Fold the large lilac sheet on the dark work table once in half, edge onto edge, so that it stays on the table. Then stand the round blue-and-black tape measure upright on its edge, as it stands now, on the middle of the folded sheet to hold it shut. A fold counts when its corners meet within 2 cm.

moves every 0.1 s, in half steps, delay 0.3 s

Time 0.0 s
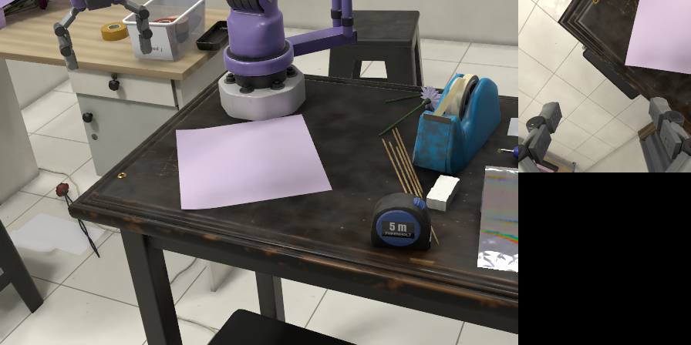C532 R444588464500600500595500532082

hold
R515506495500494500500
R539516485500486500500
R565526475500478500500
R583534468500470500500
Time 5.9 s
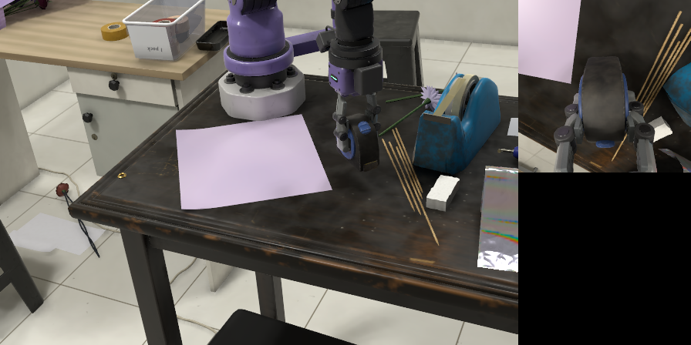C532 R522628474500600499594500535031

R496500520502514500500
R499498508500506500500
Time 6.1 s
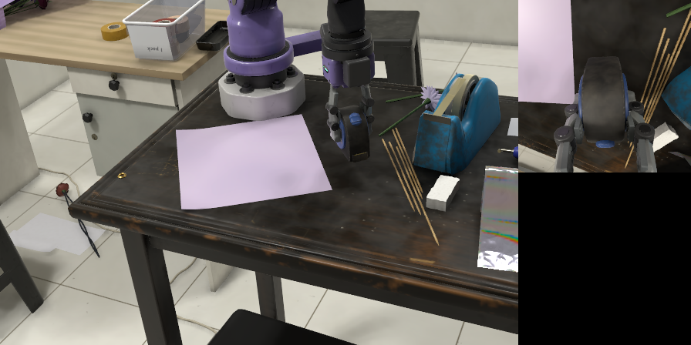C532 R521628480501600499598500522031

hold
hold
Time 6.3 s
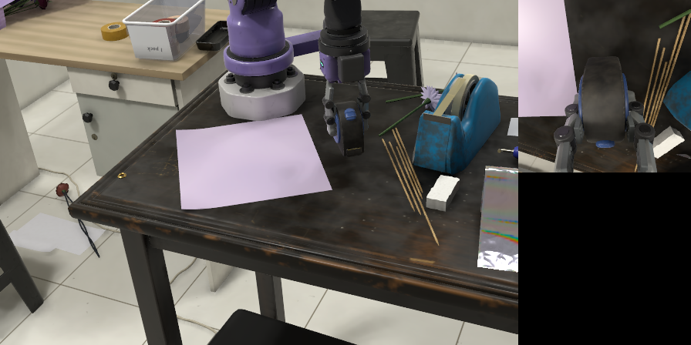C532 R520628483500600500599500514031

R500498498
hold
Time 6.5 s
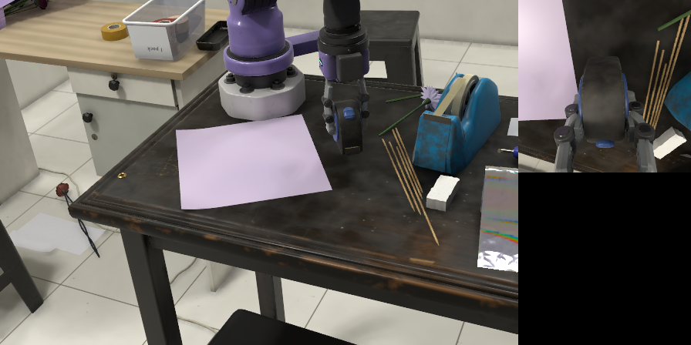C532 R520628484500600500599500513031

R498500500
R491504505
R482510511
R478514512
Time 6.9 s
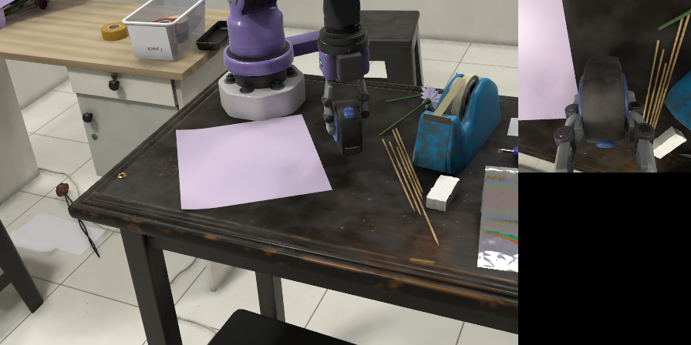C532 R520628484500600500599500513031

R478518512
R486520508
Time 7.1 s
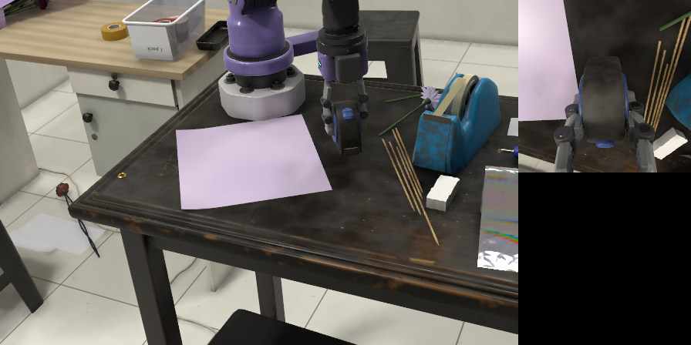C532 R519628484500600500599500513031

R495520503
R498516502
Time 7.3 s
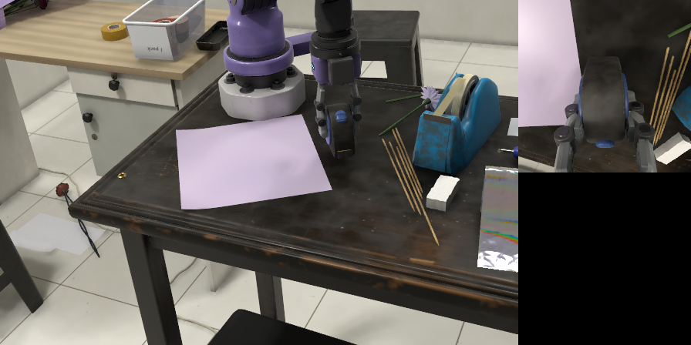C532 R517630486501600500599499513031

R500512500500500500525
hold
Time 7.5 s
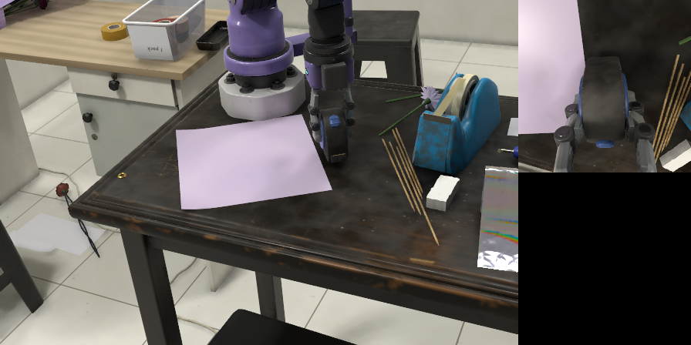C532 R515632486501600500599499513031

hold
hold
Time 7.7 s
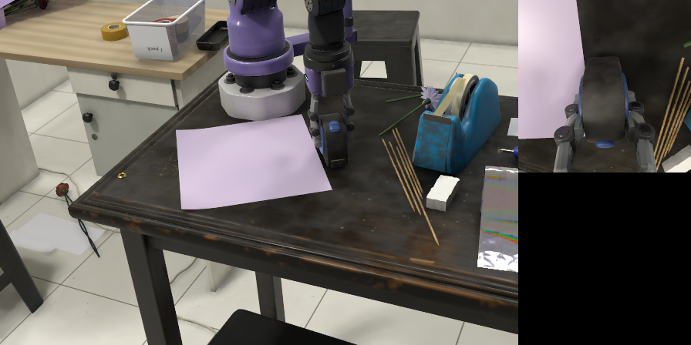C532 R515635487500600500599500513031

hold
hold
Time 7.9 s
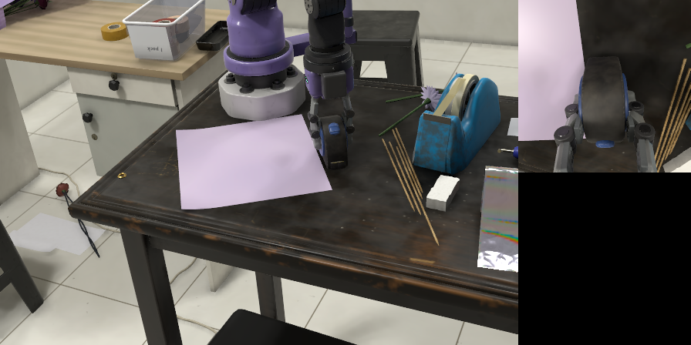C532 R515635487500600500599500513031

hold
hold
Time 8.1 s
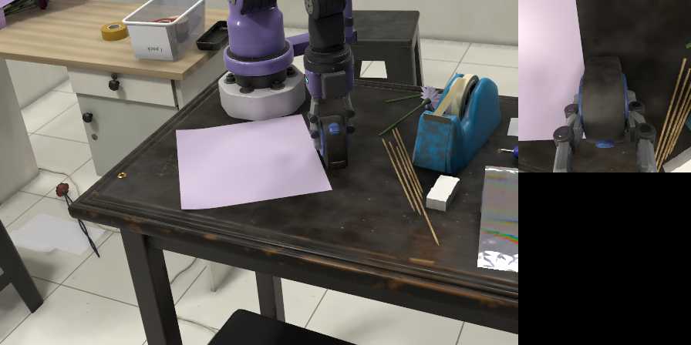C532 R515635487500600500599500513038

hold
hold
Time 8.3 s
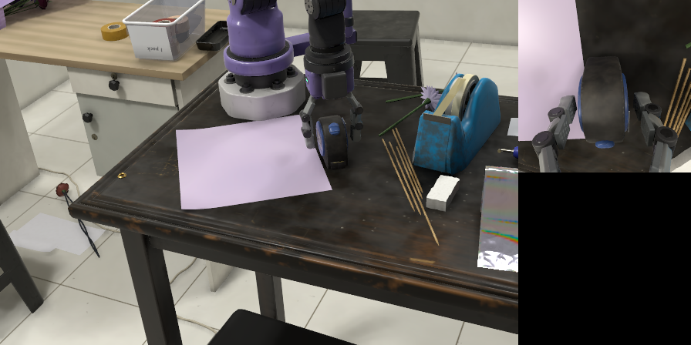C532 R515635487500600500599500513056

R500472500
R498442500500502500505
R487424494500504500500
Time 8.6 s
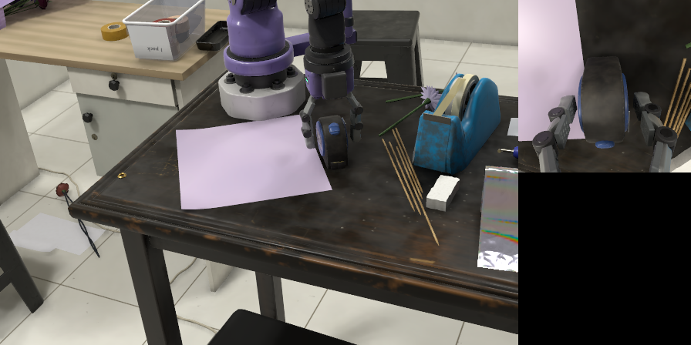C532 R515635487500600500599500513056

R470422487502508500510
R440454473502518500500
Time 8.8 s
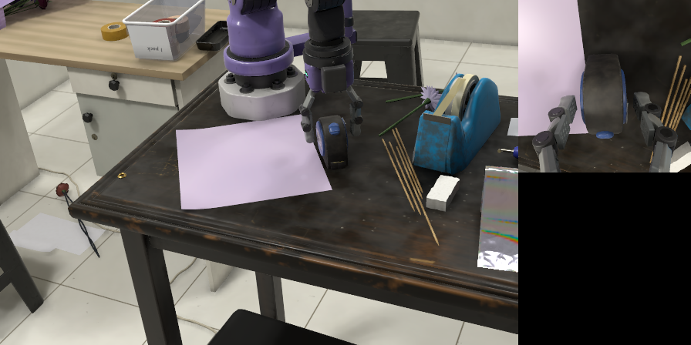C532 R515631487500600500599500513056

R412494460500526502504
R401512454500530502500
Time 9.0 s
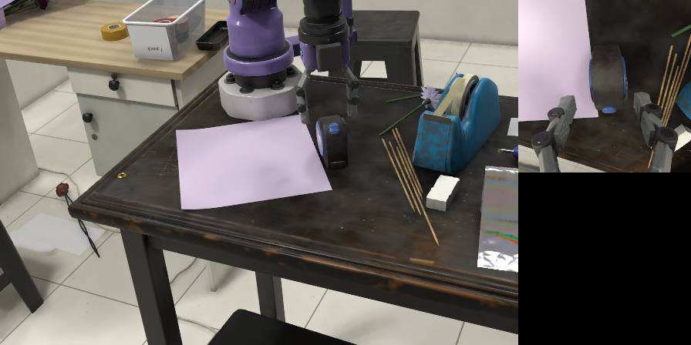C532 R513622486501600500599499511062

R401514454500530502505
R399514453500530502500
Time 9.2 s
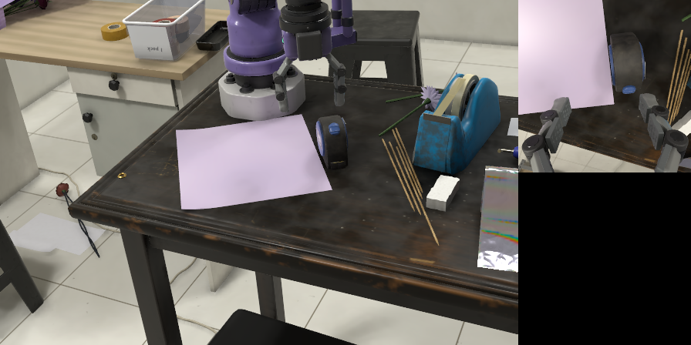C532 R505619482501600500600499503068

R399516453500532502506
R398516455500532502500
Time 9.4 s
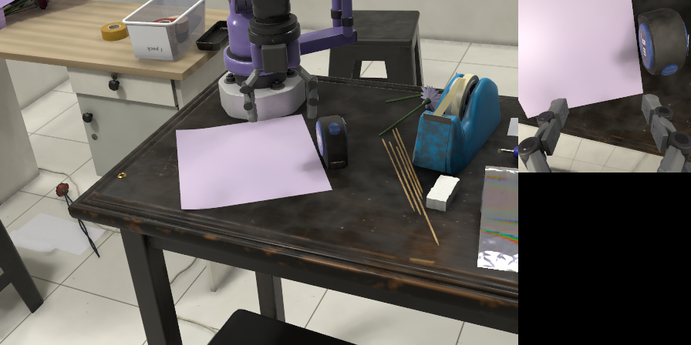C532 R494620477501600500600499491073

R400518456500530502500
R401528464500528502500
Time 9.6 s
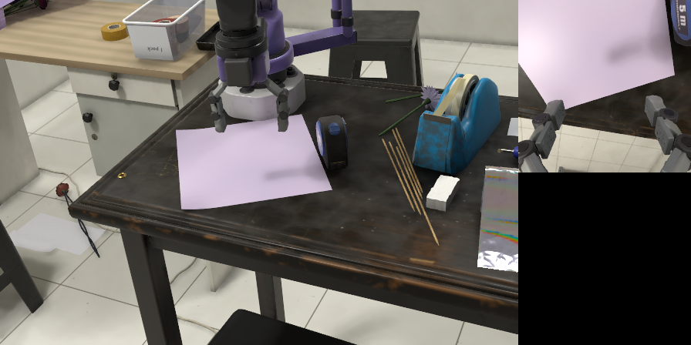C532 R483622472501600500598499480078

R403540473500528502500
R416544481498524502500
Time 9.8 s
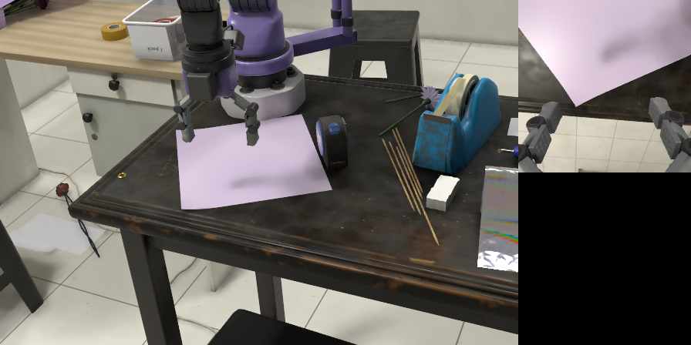C532 R472623467501600501595499469082

R429542487497520504500
R446534492499514504500
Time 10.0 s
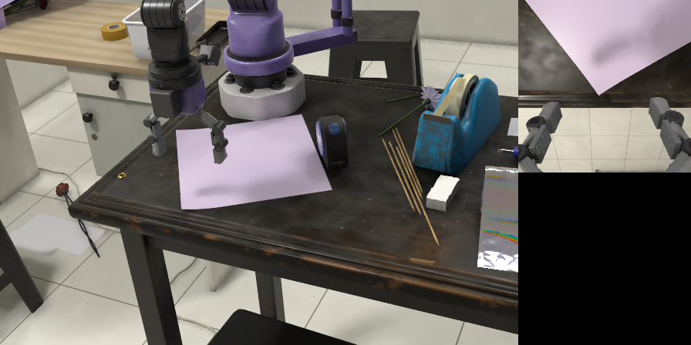C532 R462627463501600501591499459082

R462524495500510502500
R478512496
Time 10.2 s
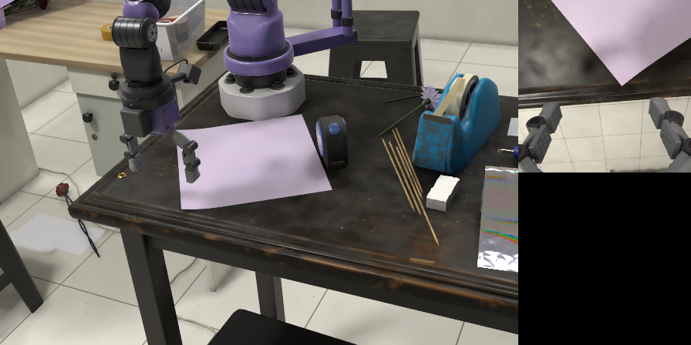C532 R453632462501600500587499451082

hold
hold
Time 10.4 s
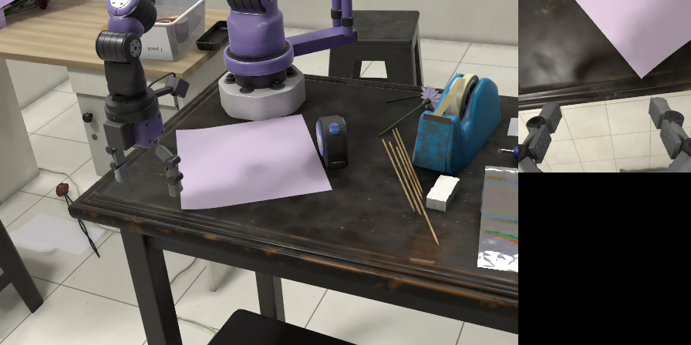C532 R448635461501600500585500447082

hold
R502518500
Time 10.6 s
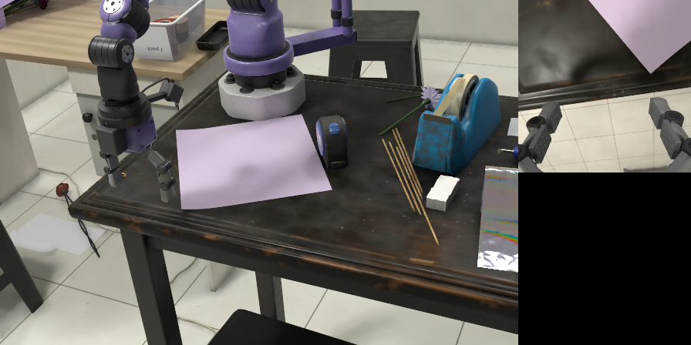C532 R446636461500600500584500446082

R504534501
R504534503
R503528507
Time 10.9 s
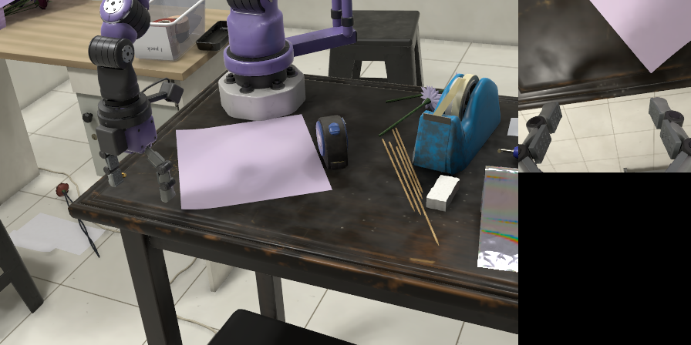C532 R446636461500600500584500446082

R505518507
R505510505
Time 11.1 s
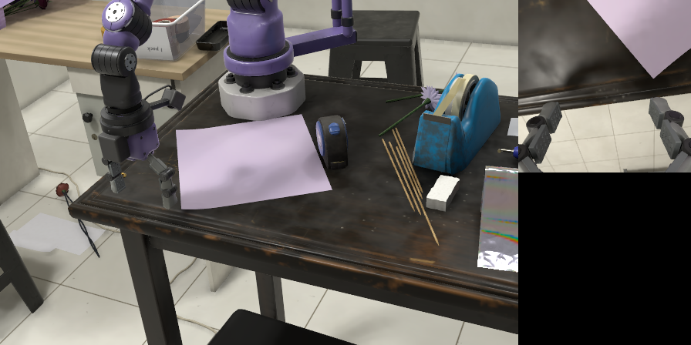C532 R447640461500600500584500446082

R505504507
R506500509
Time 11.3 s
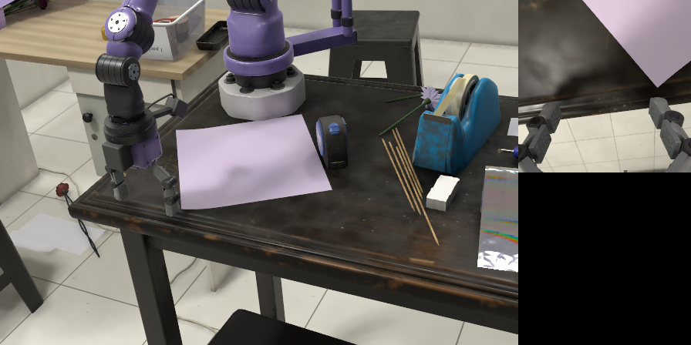C532 R447643461500600500584500446082

R508494512
R510488512
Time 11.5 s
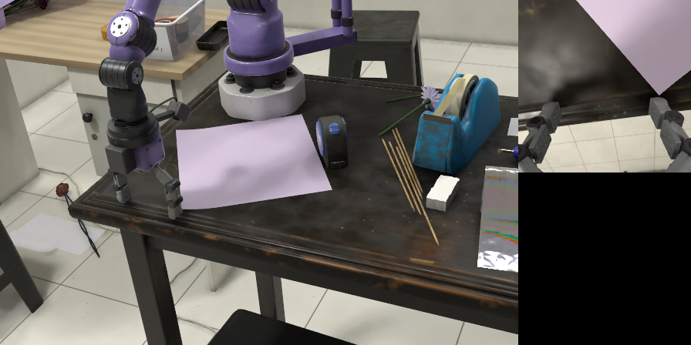C532 R448644462500600500584500446082

R510480512
R512472514
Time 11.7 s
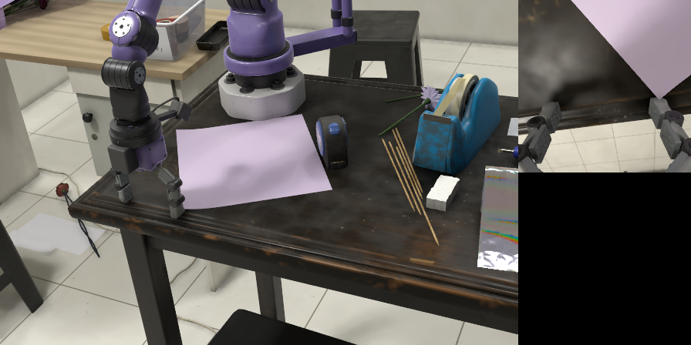C532 R448644463500600500584500446082

R515466519499500496500
R518464524495500491500
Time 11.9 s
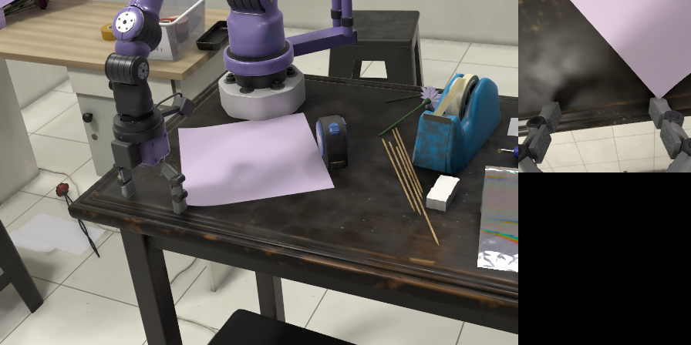C532 R449643464500600500584500446082

R523466529492500486500
R532470534487500479500
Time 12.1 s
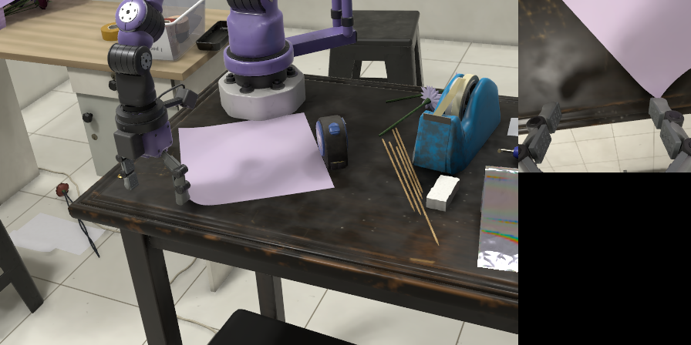C532 R451640466500600500584500446082

R550482529484498475500
R565496522485494473500
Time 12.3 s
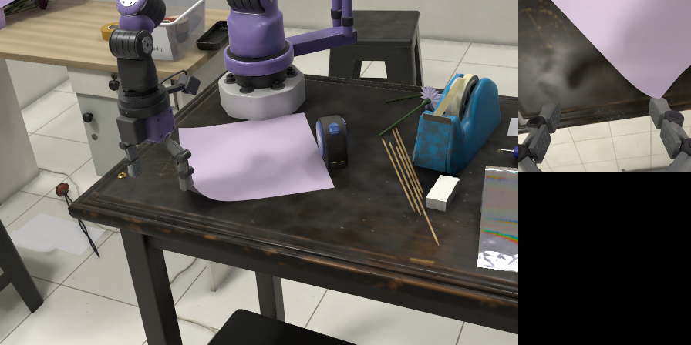C532 R452636468503600498584496446082

R568510516485492469500
R563518513483494469500
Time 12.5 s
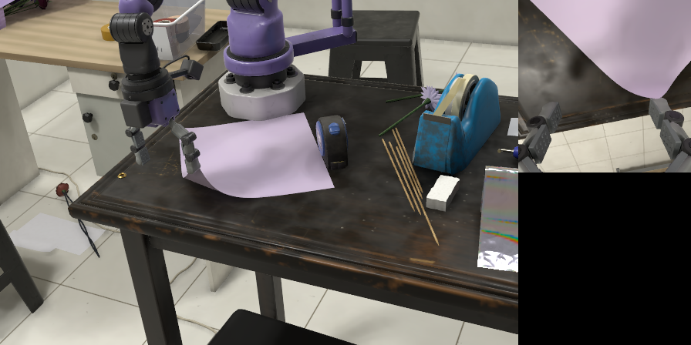C532 R456632472510599493584488447082

R553514511487502479500
R543504510495510491500
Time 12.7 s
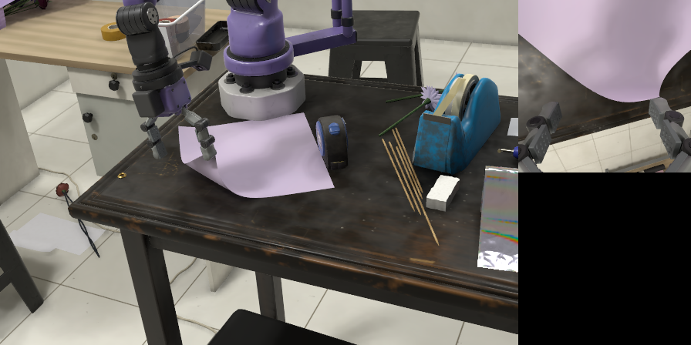C532 R463632475520597487583477449082

R539498507504518503500
R538494505512522514500
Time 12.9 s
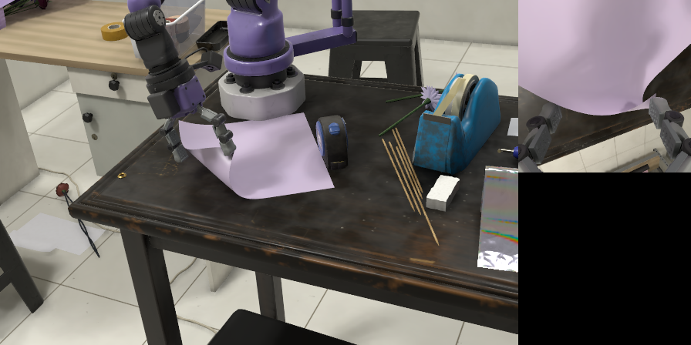C532 R470633476531593482581464453082

R536490502520526524500
R536486500526530527500
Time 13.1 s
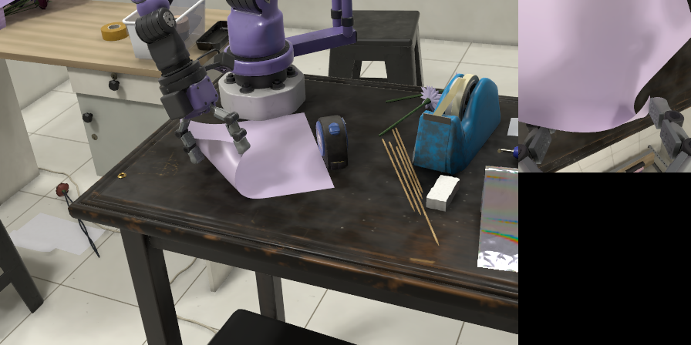C532 R475634477533592479578460451082

R541486499526532527500
R545490496524536523500
